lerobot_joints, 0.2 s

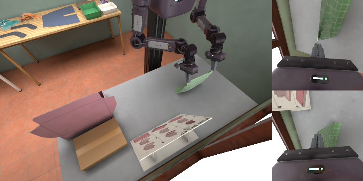R joints -2 11 -40 106 39 -78 -89, 443 -76 208, 38 1 -93, -93 -1 -38, 2. L joints -12 15 -19 114 -2 -76 116, 438 154 207, 38 0 -92, -92 -1 -38, 2. Torso joints 944. Base. Camera 774 -606 885, -52 22 -83, 45 89 -4
{"right_j1.pos": -1.7, "right_j2.pos": 10.9, "right_j3.pos": -40.4, "right_j4.pos": 106.5, "right_j5.pos": 39.5, "right_j6.pos": -78.4, "right_j7.pos": -88.7, "right_grip.pos": 2, "left_j1.pos": -12.2, "left_j2.pos": 14.7, "left_j3.pos": -19.2, "left_j4.pos": 113.7, "left_j5.pos": -1.6, "left_j6.pos": -76.4, "left_j7.pos": 116.1, "left_grip.pos": 2, "t1.pos": 944.4, "forward.pos": 0.0, "left.pos": 0.0, "turn_left.pos": 0.0}

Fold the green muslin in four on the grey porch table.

{"right_j1.pos": -1.4, "right_j2.pos": 6.0, "right_j3.pos": -36.0, "right_j4.pos": 100.3, "right_j5.pos": 36.2, "right_j6.pos": -74.8, "right_j7.pos": -90.8, "right_grip.pos": 3, "left_j1.pos": -8.4, "left_j2.pos": 12.9, "left_j3.pos": -18.8, "left_j4.pos": 107.2, "left_j5.pos": -2.8, "left_j6.pos": -74.9, "left_j7.pos": 116.2, "left_grip.pos": 0, "t1.pos": 943.5, "forward.pos": 0.0, "left.pos": 0.0, "turn_left.pos": 0.0}
